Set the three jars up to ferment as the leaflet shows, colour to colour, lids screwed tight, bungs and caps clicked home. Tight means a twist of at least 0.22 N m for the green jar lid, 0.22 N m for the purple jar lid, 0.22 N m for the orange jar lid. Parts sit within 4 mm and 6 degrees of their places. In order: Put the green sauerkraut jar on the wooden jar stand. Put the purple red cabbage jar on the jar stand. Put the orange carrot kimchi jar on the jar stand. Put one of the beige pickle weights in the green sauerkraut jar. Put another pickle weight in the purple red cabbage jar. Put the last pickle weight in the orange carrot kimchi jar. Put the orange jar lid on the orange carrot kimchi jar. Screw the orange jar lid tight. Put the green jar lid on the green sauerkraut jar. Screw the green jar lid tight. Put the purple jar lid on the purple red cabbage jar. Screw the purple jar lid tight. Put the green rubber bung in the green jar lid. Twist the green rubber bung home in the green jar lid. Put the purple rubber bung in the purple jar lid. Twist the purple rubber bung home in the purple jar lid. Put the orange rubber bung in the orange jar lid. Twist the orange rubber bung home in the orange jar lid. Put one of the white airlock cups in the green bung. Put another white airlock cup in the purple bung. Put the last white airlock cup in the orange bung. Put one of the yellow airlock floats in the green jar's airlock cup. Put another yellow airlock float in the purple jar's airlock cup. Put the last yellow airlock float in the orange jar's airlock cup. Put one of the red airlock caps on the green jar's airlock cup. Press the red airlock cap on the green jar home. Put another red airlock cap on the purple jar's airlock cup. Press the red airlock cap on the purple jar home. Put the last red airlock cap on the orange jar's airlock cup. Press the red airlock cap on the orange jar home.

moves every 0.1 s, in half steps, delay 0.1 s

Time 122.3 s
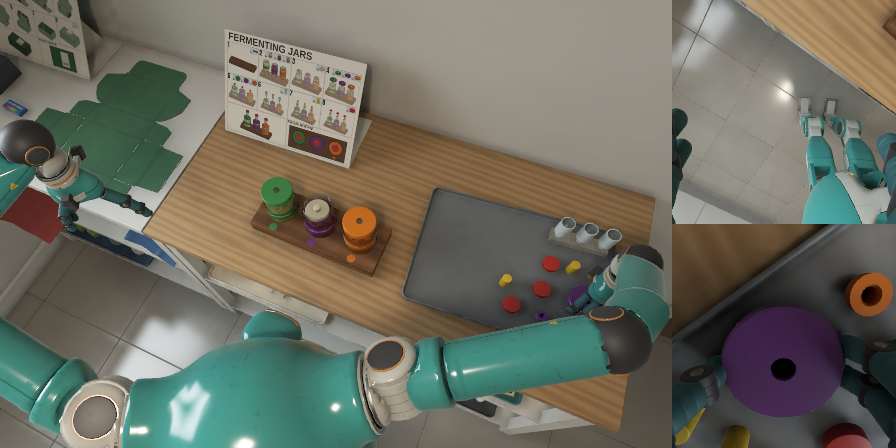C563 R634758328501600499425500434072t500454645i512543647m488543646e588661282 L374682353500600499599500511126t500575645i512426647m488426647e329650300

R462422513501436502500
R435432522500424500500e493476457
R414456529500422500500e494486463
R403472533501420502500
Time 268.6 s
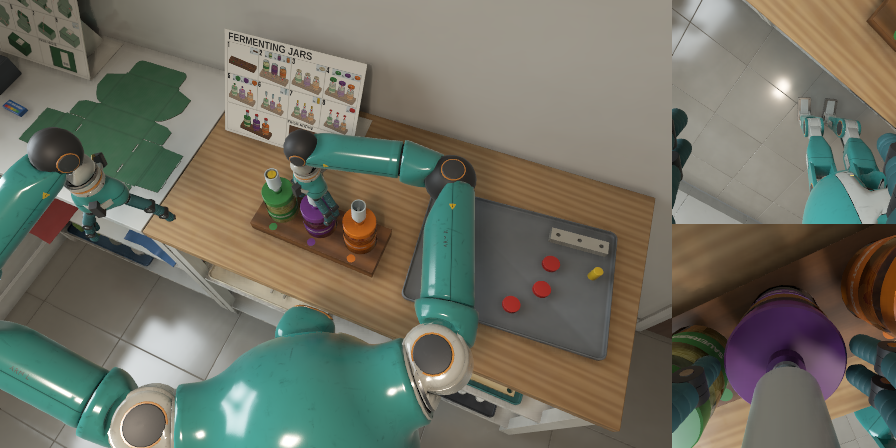C563 R472731385500600500569500428089t500446645i512553646m488552646e542672361 L386682348500600499598500519126t500575645i512426647m488426647e346649292

R499414498t500502500i500498500m500499500
R504396499t500512500i500490500m500490500
R510392498500504500500t500514500i500487500m500487500
R536412493498508501500t500510500i500487500m500488500
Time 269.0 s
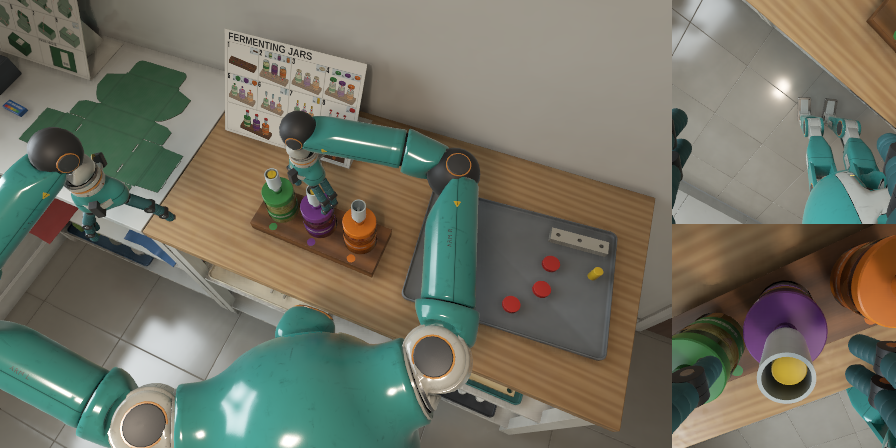C563 R472713385499600500569501428079t500452646i512548646m488548646e542662359 L386682348500600499598500519126t500575645i512426647m488426647e346649292

R569446484498510501500t500505500i500488500m500488500
R595486479499512498500t500502500i500488500m500488500
R605512477499512498500t500504500i500488500m500488500
R604526475498512501500t500511500i500489500m500489500
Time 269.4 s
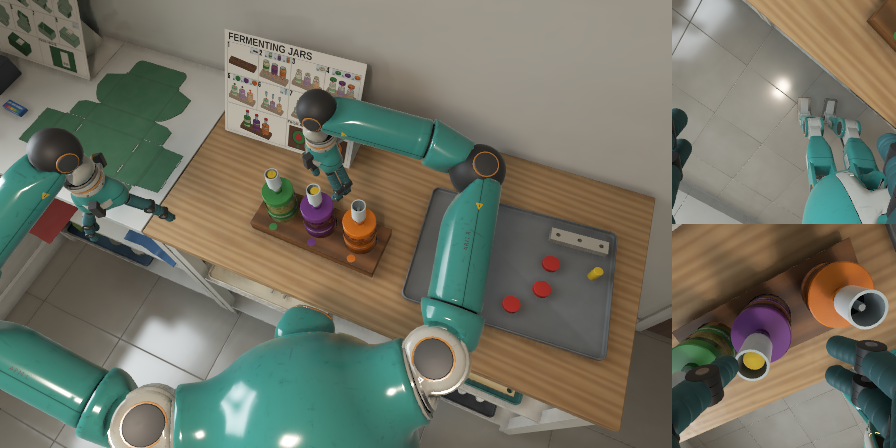C563 R488703381500600500563501422057t500460645i512533646m488533646e558660354 L386682348500600499598500519126t500575645i512426647m488426647e346649292

R604530475498512501500t500512500i500495500m500495500
R607530477500512500500t500511500i500496500m500496500
R607530477500512500500t500508498i500492498m500492498
R604528475499512498500t500503500i500498500m500499500e581500431
